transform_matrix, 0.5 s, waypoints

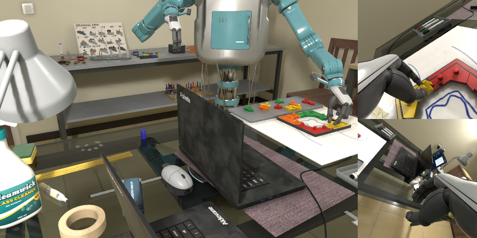R 439 -230 290, 0 0 -100, 97 26 0, 31, tips 15 24 124, 24 70 125, 6 70 125. L 563 421 34, 14 -21 -97, -83 -55 0, 3, tips 15 -33 124, 16 -57 125, 6 -44 71. Base. Camera 1711 6 469, -91 -16 -37, -17 99 -1
right matrix: -0.256 0.967 -0.001 0.439 0.967 0.256 0.000 -0.230 0.000 -0.001 -1.000 0.290; gripper: 0.031; thumb: 0.015 0.024 0.124; index: 0.024 0.070 0.125; middle: 0.006 0.070 0.125
left matrix: 0.536 -0.832 0.142 0.563 -0.805 -0.555 -0.211 0.421 0.255 -0.001 -0.967 0.034; gripper: 0.003; thumb: 0.015 -0.033 0.124; index: 0.016 -0.057 0.125; middle: 0.006 -0.044 0.071
base: 0.000 0.000 0.000

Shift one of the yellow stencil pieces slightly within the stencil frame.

right gripper: 0.032
left matrix: 0.536 -0.832 0.142 0.563 -0.805 -0.554 -0.211 0.421 0.254 -0.001 -0.967 0.037; gripper: 0.004; thumb: 0.015 -0.031 0.124; index: 0.016 -0.058 0.126; middle: 0.006 -0.044 0.072
